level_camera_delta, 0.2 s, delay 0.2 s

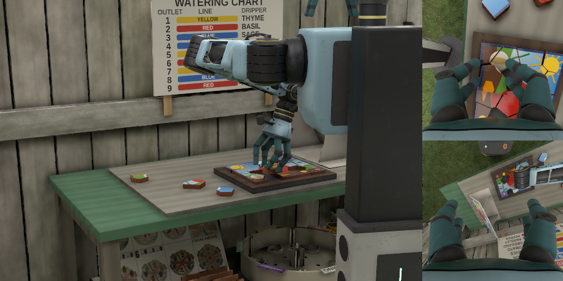R 346 41 1771, 0 100 0, -99 0 -14, 112, tips 19 -66 131, 19 66 131, -19 66 131, -19 -66 131. L 158 469 1678, -33 92 -21, -57 -1 82, 40, tips 19 28 131, 19 -28 131, -19 -31 131, -19 31 131. Base. Camera 545, 0 23 97, 100 1 0

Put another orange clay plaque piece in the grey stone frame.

R500500500 L505507493499494500499t500500500i500500500m500513497r500487497 B500500500
